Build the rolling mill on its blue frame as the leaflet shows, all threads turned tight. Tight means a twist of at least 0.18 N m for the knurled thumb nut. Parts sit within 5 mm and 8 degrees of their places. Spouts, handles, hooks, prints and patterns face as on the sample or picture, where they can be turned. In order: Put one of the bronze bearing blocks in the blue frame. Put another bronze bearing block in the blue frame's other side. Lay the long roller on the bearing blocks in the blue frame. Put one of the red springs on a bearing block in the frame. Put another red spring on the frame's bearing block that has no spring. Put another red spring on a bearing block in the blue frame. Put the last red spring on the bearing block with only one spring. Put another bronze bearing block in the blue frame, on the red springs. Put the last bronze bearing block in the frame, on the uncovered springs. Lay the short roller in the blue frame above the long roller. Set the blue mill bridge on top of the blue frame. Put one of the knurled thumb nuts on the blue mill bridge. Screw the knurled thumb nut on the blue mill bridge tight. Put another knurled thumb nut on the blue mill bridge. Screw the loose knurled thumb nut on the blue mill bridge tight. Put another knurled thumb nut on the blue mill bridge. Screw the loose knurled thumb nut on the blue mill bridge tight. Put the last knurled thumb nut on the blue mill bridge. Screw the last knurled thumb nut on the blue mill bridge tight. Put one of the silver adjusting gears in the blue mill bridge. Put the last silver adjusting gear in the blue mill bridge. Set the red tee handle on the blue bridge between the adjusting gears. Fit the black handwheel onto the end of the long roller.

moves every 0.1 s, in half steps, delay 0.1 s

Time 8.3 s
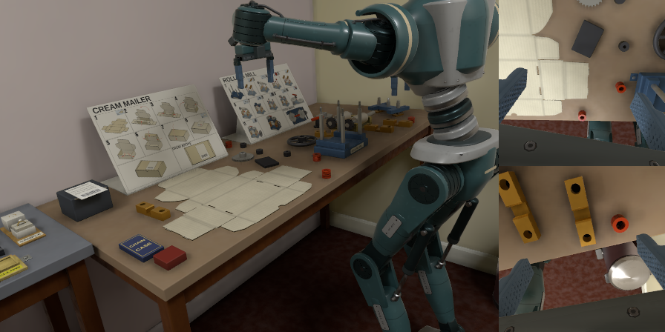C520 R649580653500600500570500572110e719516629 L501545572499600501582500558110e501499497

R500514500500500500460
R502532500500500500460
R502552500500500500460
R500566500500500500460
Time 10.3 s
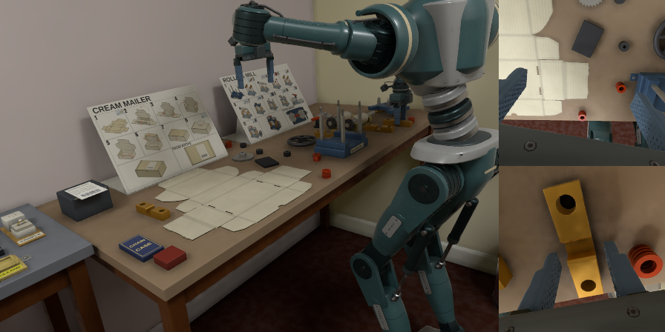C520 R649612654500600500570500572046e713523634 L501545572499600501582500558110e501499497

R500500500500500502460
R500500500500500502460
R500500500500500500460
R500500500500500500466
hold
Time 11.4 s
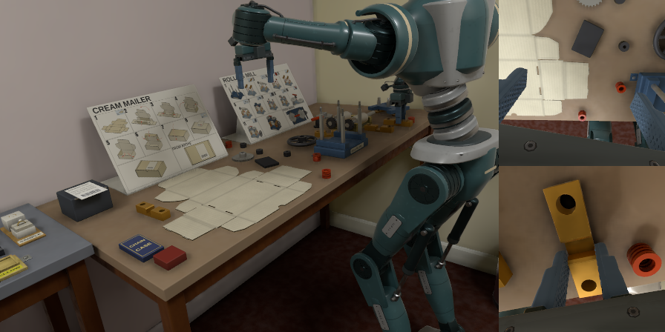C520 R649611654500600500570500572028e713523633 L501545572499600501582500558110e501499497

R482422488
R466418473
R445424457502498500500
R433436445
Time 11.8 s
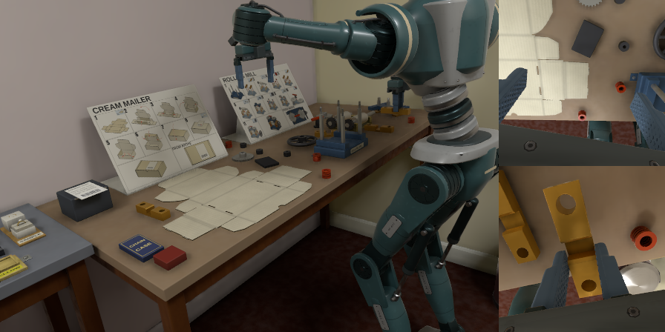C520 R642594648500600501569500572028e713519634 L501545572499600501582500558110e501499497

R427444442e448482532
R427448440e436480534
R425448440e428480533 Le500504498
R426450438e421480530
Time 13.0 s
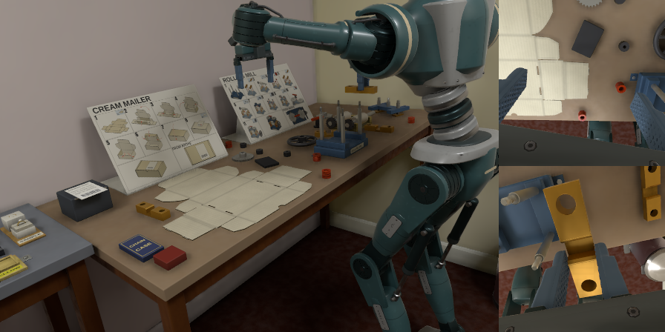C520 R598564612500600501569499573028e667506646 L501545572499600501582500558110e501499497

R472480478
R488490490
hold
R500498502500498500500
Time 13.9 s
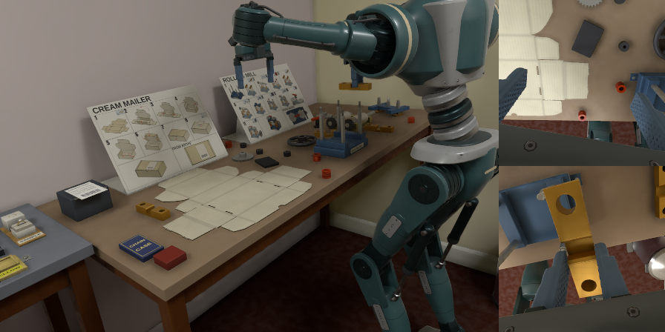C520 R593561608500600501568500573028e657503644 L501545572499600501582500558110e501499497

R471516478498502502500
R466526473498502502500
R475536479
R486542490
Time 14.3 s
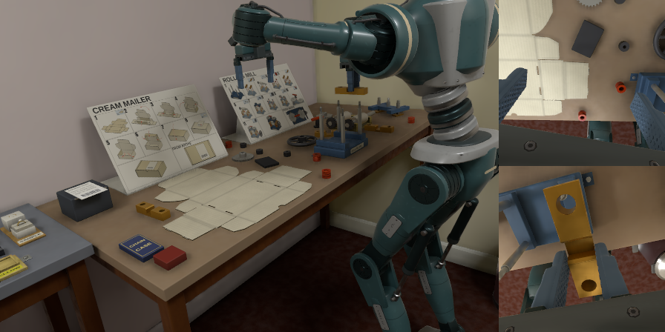C520 R587566603499600500569501573028e650506643 L501545572499600501582500558110e501499497

R497542496
R500538500
R500528500
R500518500
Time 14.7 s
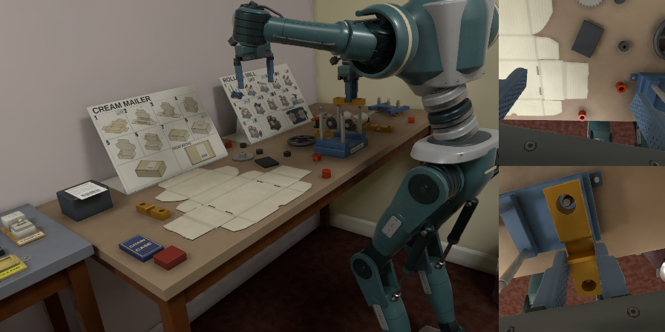C520 R586575603499600500569501573028e648511643 L501545572499600501582500558110e501499497

R500512500
R500506500
R500502500
hold
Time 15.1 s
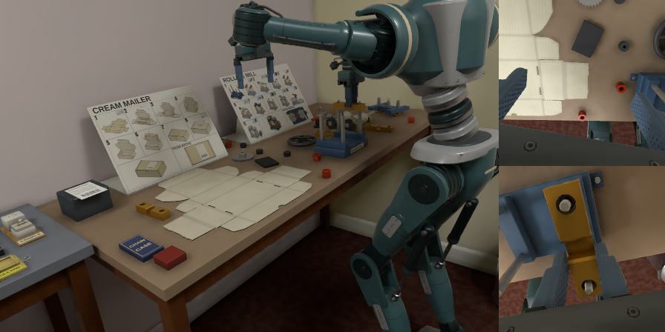C520 R586578603499600500569501573028e648512643 L501545572499600501582500558110e501499497

hold
hold
R500510500
R500524500e496508499
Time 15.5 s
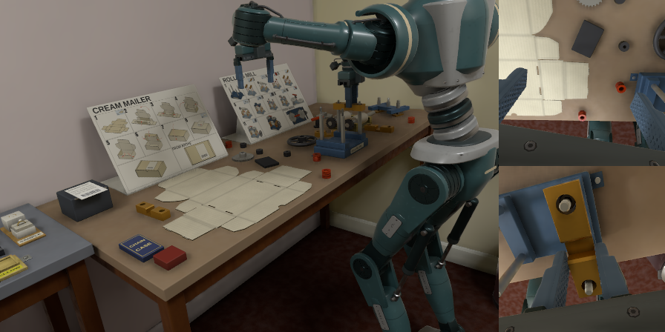C520 R586578603499600500569501573028e648512643 L501545572499600501582500558110e501499497

R502546500e494520499
R500560500e494530499
R502566498e496534499
R500562498e493534497
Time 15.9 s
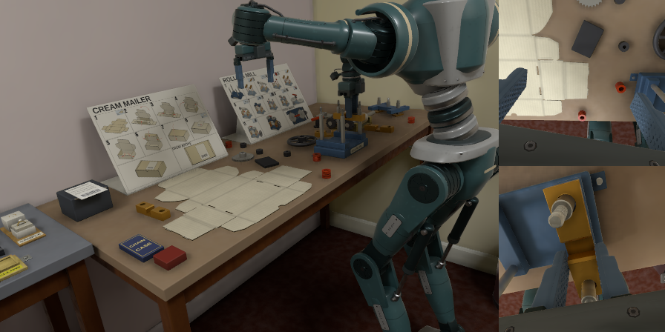C520 R586591603499600500569501573028e647519643 L501545572500600501582500558110e501499497

R500546500e498526498
R502534500e498518498
R500518500
R500510500
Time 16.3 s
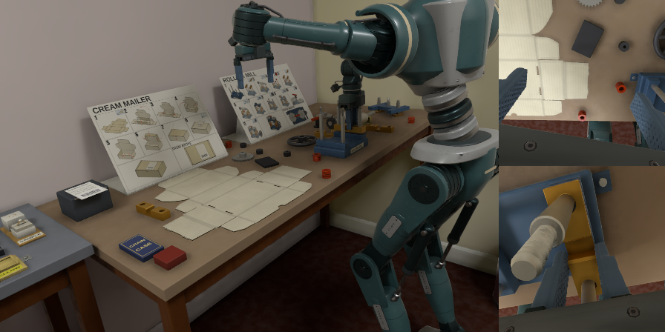C520 R586599602499600500569501573028e646523643 L501545572499600501582500558110e501499497

R500504500
R500502500
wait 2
R500500500
R500502500500500502513
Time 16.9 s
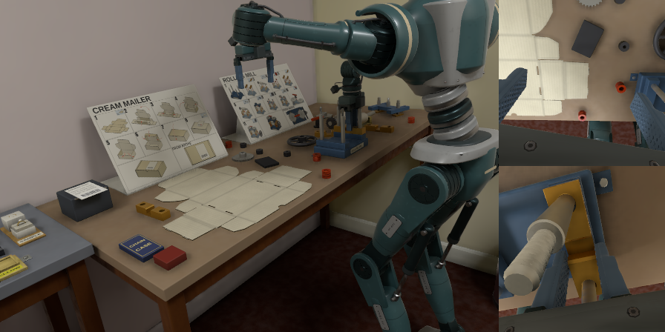C520 R586600602499600500569501573028e646523642 L501545572499600501582500558110e501499497

hold
hold
hold
hold
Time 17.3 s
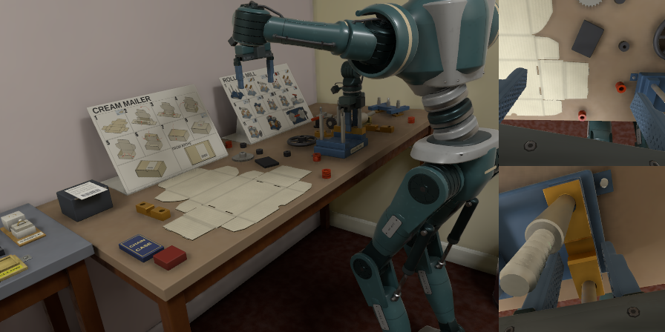C520 R586600602498600500568501573041e646524643 L501545572499600501582500558110e501499497

hold
R500486500 L507506507500498500460
R500470500 L519512517500494500460
R500442500 L535522533500490500460
R505424503 L549532547500484500460
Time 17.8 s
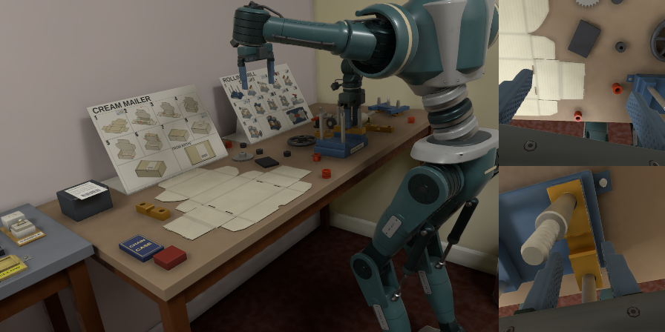C520 R586595602498600500569501573041e647522643 L503547574499600501580500560095e501499499

R519418519 L561542558500480500460
R540430537 L568546563500478500465
R561454558 L572546566500478500500
R577480570 L573546568500478500500e514500581
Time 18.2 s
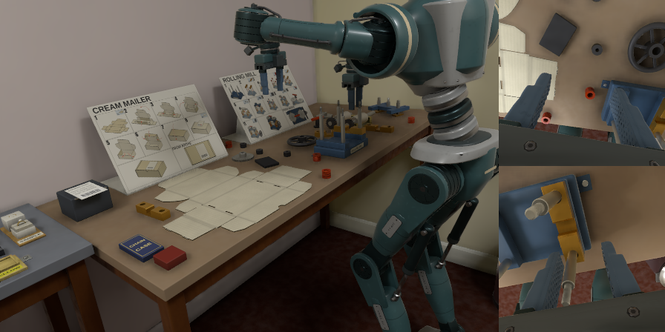C520 R592579608498600500568501573041e654513645 L516556587499600500570500571059e502499511

R581494573 L570546567500478500500e520498584
R584498575 L570546567502478500500
R582500575500500498500 L570546565502478500500
R579500573 L570546567500478500500
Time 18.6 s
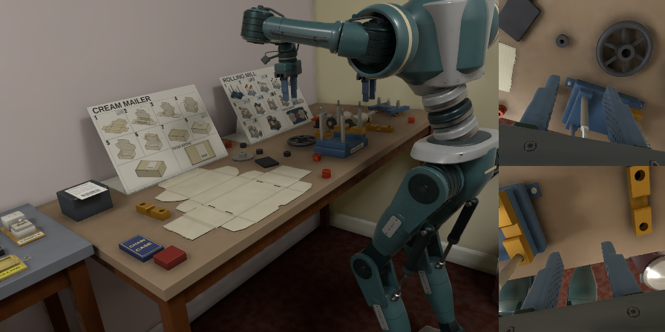C520 R609578623498600500569502573041e678512646 L532566601499600500558500582046e506500529

R575500568e590496477 L570546567500478500500
R568500561 L570546567502478500500e546520582
R549498545 L570546565502478500500
R530498528 L570544567502478500500
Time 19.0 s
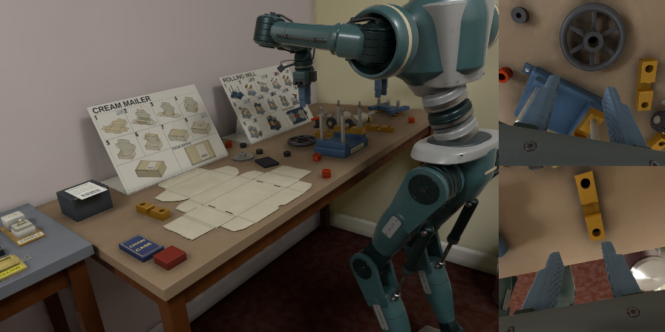C520 R624578637498600500569501573041e698512642 L547575615499600500544500590046e514505547

R514500512 L570548567500478500500
R505500505 L568546567500478500500
L570546567502478500500
L568546565502478500500
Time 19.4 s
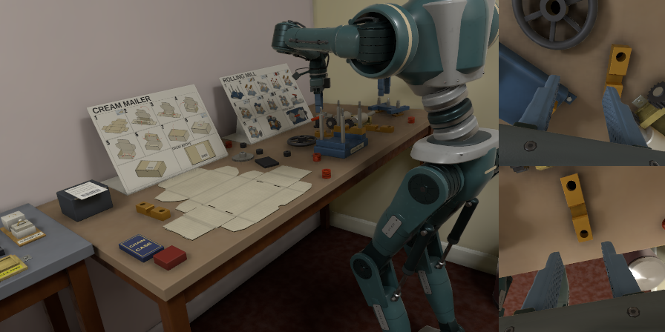C520 R627578640499600500568501573041e702512640 L562585630500600499528501596046e528511563

L557552556500482500500
L543554542500486500500
L524546525
L510532511
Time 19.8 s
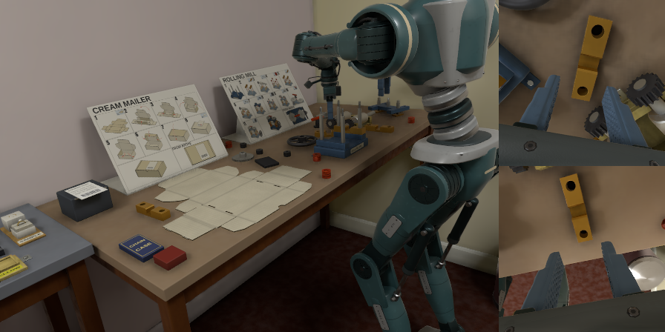C520 R627578640499600500569501573041e702512640 L573596640500600499516501599046e544521573

L500516502502500500500
hold
L498500500
hold
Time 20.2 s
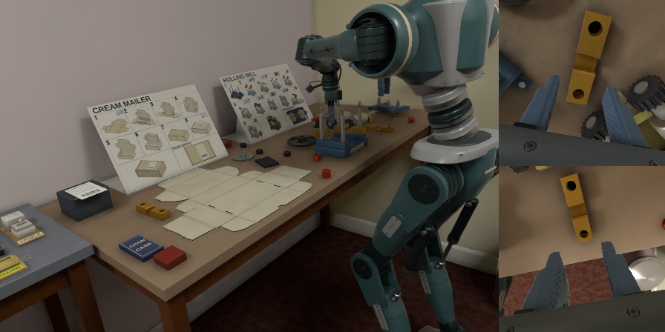C520 R627578640499600500569501573041e702512640 L574600641500600500516500599046e546524574

L500502500
L498512502
L496526503500498500500
L498542502
L500552502
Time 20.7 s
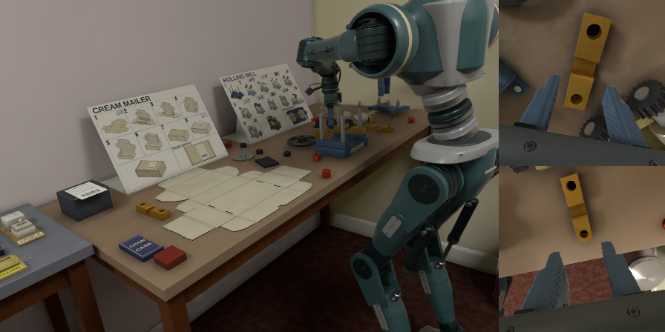C520 R627578640499600500569501573041e702512640 L573605641500600500515500599046e548527575

L500546502
L500532500
L500516500
hold
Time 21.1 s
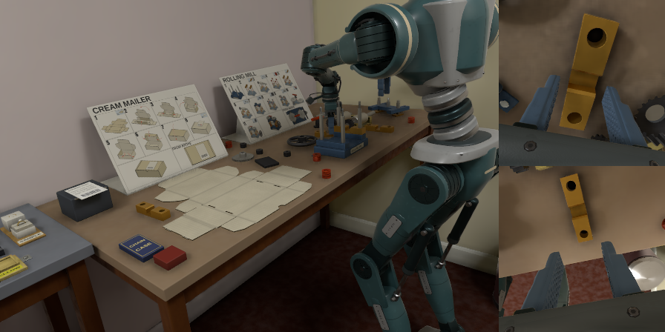C520 R627578640499600500569501573041e702512640 L573612641500600500515500599046e551532575

hold
L500500500500500502460
L500500500500500502460
L500500500500500500460
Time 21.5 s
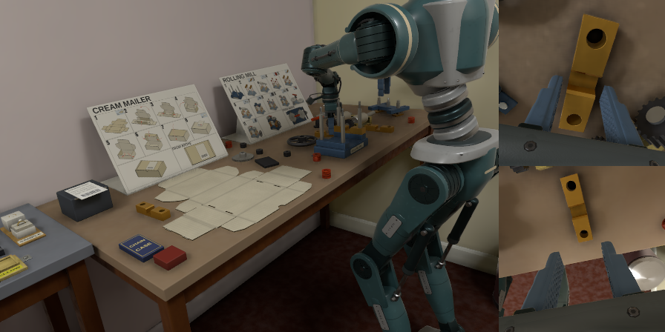C520 R627578640499600500569501573041e702512640 L573612642499600500515500599036e551532575

hold
hold
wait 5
L500488500
L500470500
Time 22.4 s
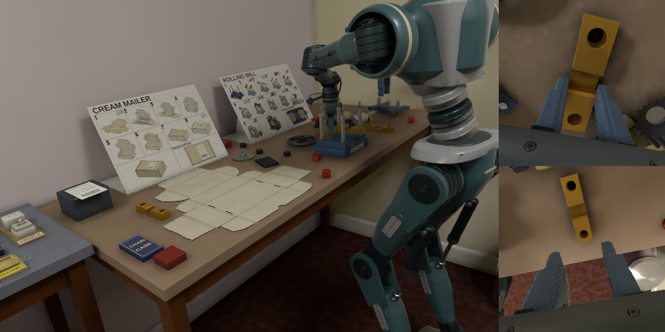C520 R627578640499600500569501573041e702512640 L573612641499600500515500599028e551532575

L498440500
L499414494500502500500
L500396488502504500500
Re502500500 L501394478500506500500e461426485
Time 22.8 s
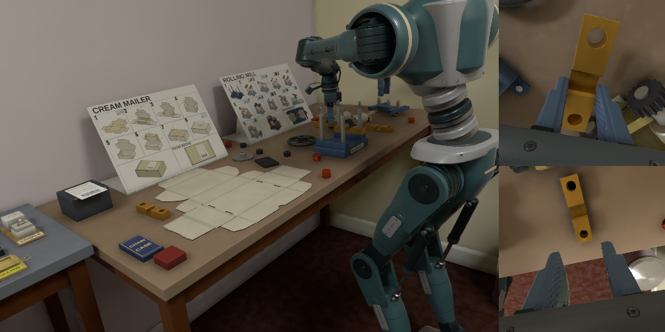C520 R627578640499600500569501573041e702512640 L573599641500600500516500599028e546525574

L499394466500510500500e458424478
L499398454500514500500e456430472
L499406439500518500500e450434461
L498414430498522502500
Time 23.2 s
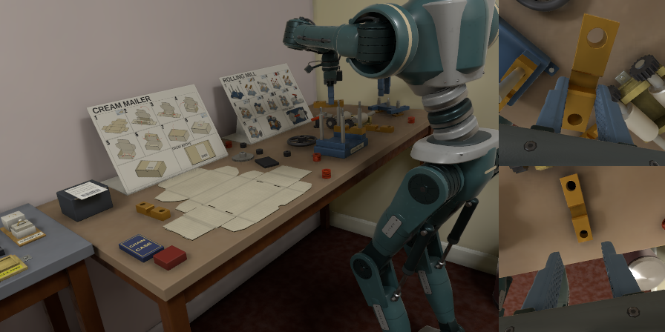C520 R627578640499600500569501573041e702512640 L573575631500600501526499597028e535506567

L498424417498526502500
L499434409500528500500
L498446403500530500500
L497454399498532500500
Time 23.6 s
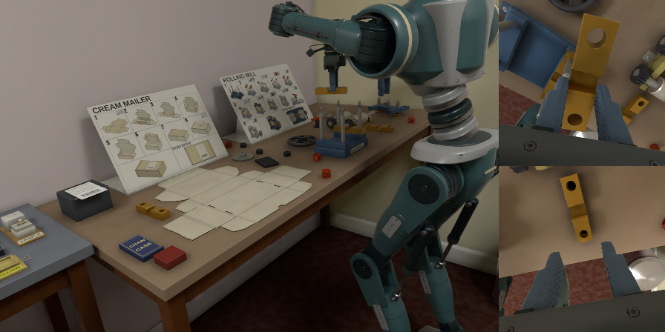C520 R627578640499600500569501573041e702512640 L573561612499600501544499590028e524496556

L499462395498532500500
L499472397500532500500e460478437
L499490411500528500500e468488448
L498506430498522500500e474500461
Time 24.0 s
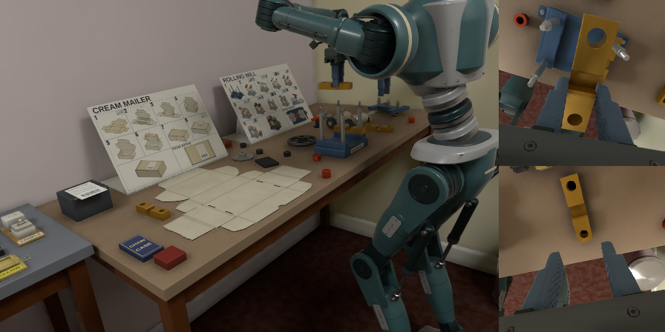C520 R627578640499600500569501573041e702512640 L572556591499600502563499577028e515492543

R500500500 L500520460498512500500e485508482
L499524482500506500500e493512495
L499516496e498510502
Le500502502
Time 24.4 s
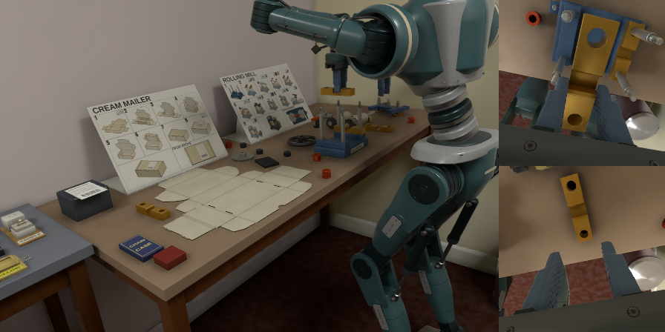C520 R627578640499600500569501573041e702512640 L572560586499600501568500573028e513494541

hold
hold
L493502493
L484506486
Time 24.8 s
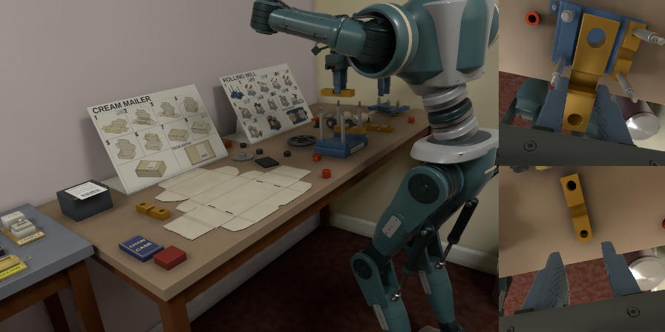C520 R627578640499600500569501573041e702512640 L571561585499600501568500573028e512495540

L472516478
L468526474500500498500
L475536479
L488542490
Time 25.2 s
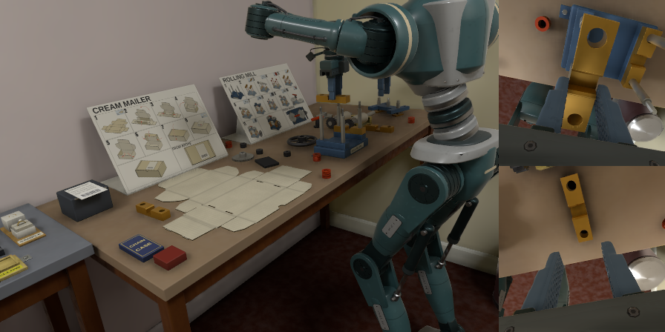C520 R627578640499600500569501573041e702512640 L566567581500600502568499573028e508499534

L499542496
L502536500
L500526500
L500518500e503504506
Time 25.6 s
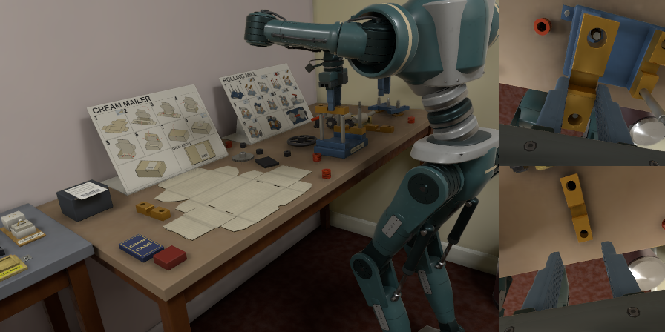C520 R627578640499600500569501573041e702512640 L565575581500600501568499573028e507503535

L500510500e503500504
L500506500e500498500
hold
hold
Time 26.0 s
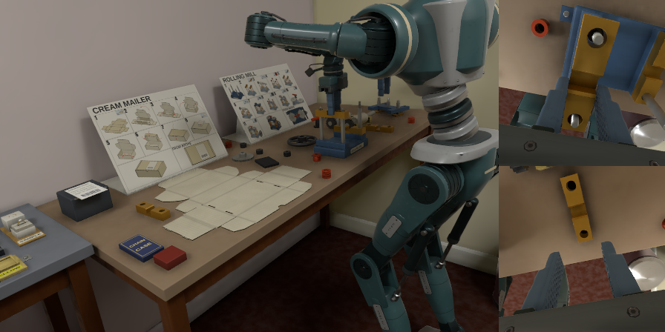C520 R627578640499600500569501573041e702512640 L565577581500600501568499573028e508504536

hold
hold
L500510500
L500526500
L502544500
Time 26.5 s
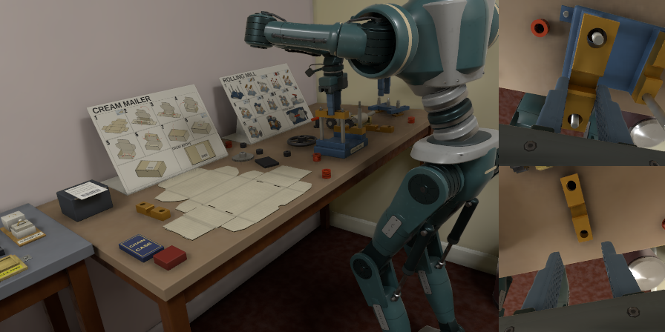C520 R627578640499600500569501573041e702512640 L565579581500600501568499573028e508505537

L500558500
L500566500
L500562500
L502548498
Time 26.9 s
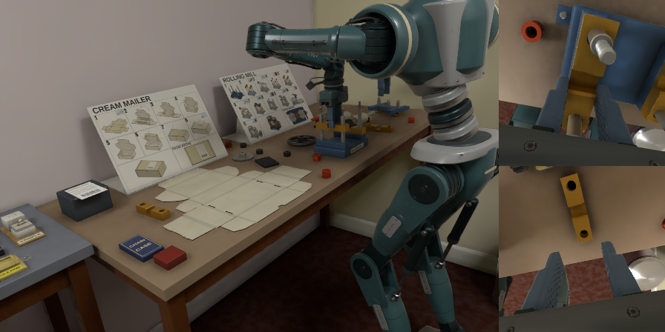C520 R627578640499600500569501573041e702512640 L565591581500600501568499573028e508511539

L500532498
L502518500
L500510500
hold
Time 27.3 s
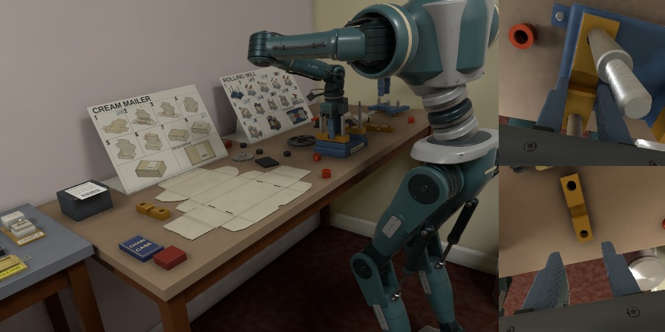C520 R627578640499600500569501573041e702512640 L565599581500600501568499573028e508516540

L500500498
hold
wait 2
L500500500500500500513
hold
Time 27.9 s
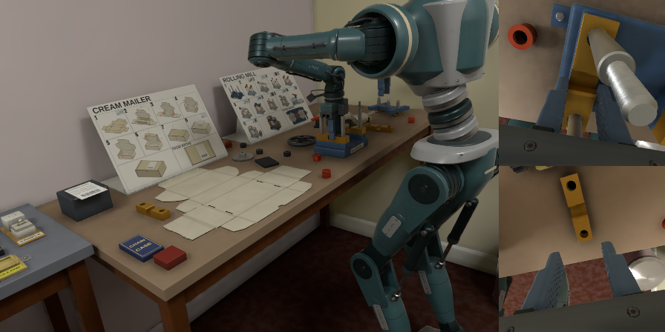C520 R627578640499600500569501573041e702512640 L565599581500600501568499573028e508517540

hold
hold
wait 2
R497502505500508500522 L500486500
R491504509500518500500 L500468500
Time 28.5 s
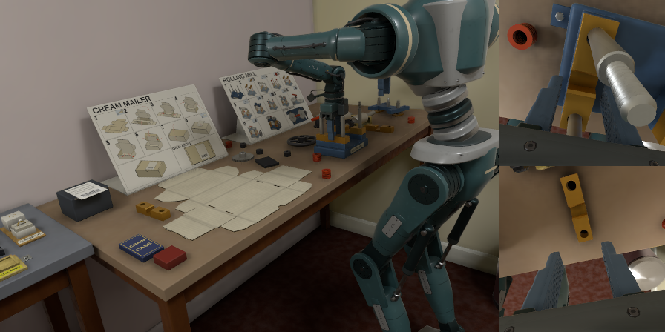C520 R627578640499600500569501572041e702512640 L565599581500600501568499573041e508516540

R485508518500534500500 L500442500e497460490
R479512525500548500500 L495420497
R474514532500562500500 L477418481
R469516539500574498500 L454430462
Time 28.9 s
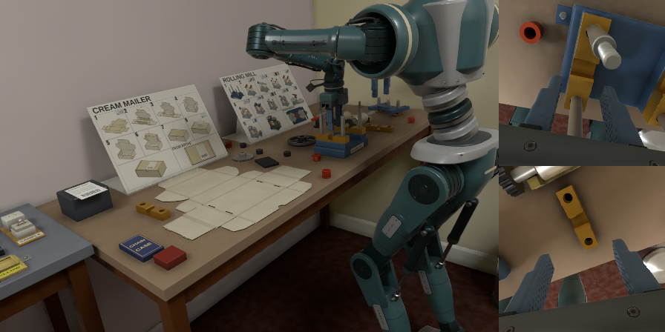C520 R624580644499600500586501550063e697513642 L565586580500600502568499573041e507507535

R465518539500578498500 L431458443
R465518539500578500500 L417482431
R468518541500576500500 L414496426e478508366
R468518541502576500500 L414498426500500500500e492512362
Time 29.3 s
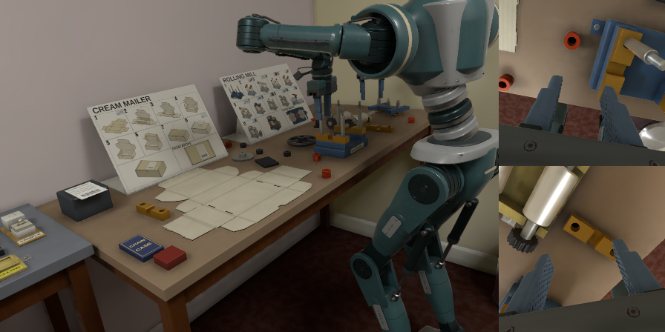C520 R617583652500600500600500503063e691515644 L552578569500600502568499573041e501505516

R469518539502576500500 L415500428e504520362
R471518537500572500500 L415500428
R474526532500560500500 L417500431
R481534523500544500500 L427500440
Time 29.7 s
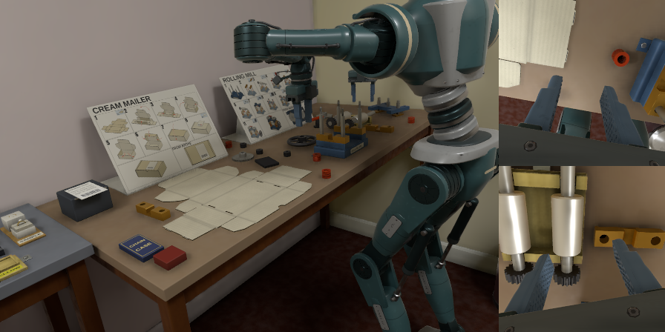C520 R610588661500600500584500445063e681518646 L531578552500600502568498573041e503511480

R490536514500526500500 L445500457
R497530507500510500500e486504502 L466500473
R498516502e492496501 L484500488
R500504500502500500500
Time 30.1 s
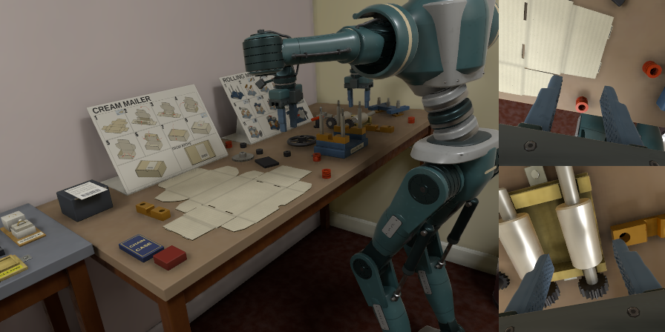C520 R608594663500600499573500432063e678519646 L522578544500600502568499573041e507515470

hold
L500500500
hold
R500508500
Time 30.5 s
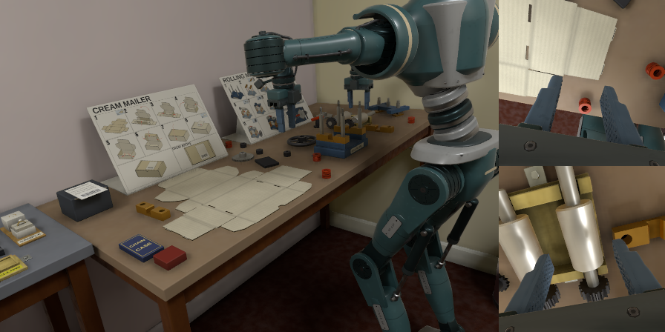C520 R608594663500600500573500432063e678519646 L521578543500600501568499573041e507515469

R500518500
R500536502
R500546502
R502550500
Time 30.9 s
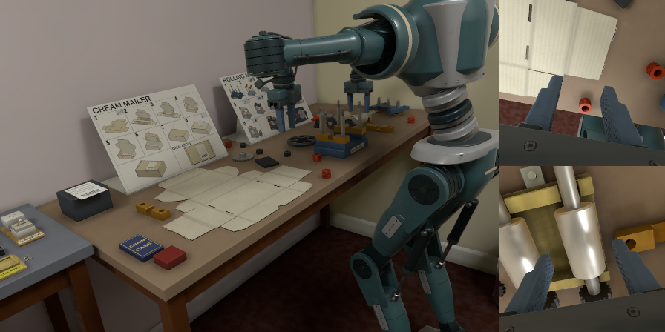C520 R608601664500600500573500432063e677522646 L521578543500600501568499573041e507515469

R500544500
R500534500
R500522500
R500510500
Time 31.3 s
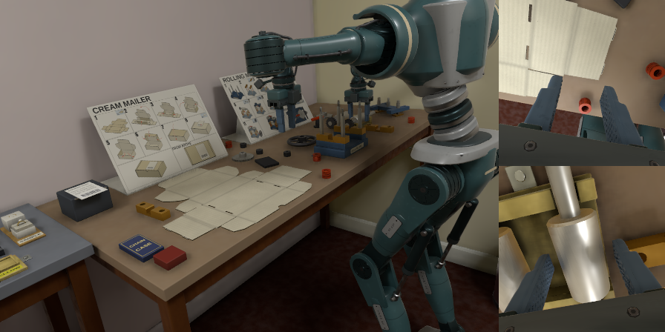C520 R608609664500600500573500432063e675526646 L521578543500600501568499573041e507515469

hold
R500500500
R500500500500500500460
R500500500500500500460
R500500500500500500460
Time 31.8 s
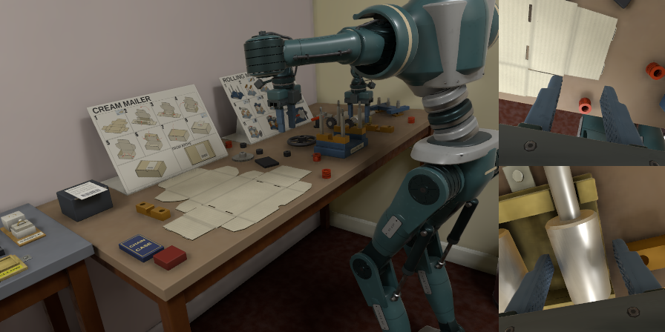C520 R608609664500600500573500432060e675526646 L521578543500600501568499573041e507515469

R500500500500500500460
R500500500500500500460
R500500500500500500490
R500500500500500500490
R500500500500500500490
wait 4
R500488500
R500474500
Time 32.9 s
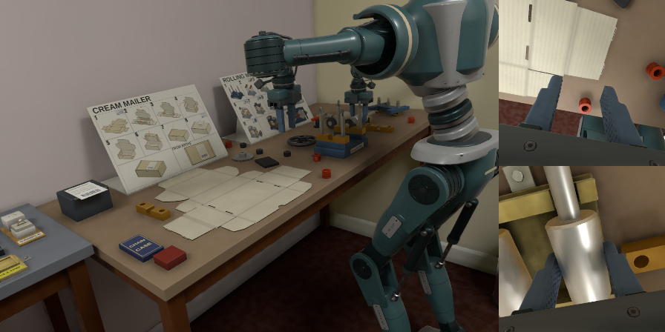C520 R608609664500600500573500432044e675526646 L521578543500600501568499573041e507515469

R500444500
R496410499
R488390490
R485376480
